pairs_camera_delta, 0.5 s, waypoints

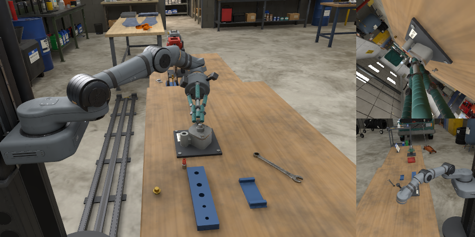R 72 -3 979, -3 75 -66, 5 66 75, 17. Base. Camera 525, -3 -89 -46

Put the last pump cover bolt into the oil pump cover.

position x=+0 y=-1 z=+0 grip=+15 | base forward=+0 left=+0 turn_left=+0.0
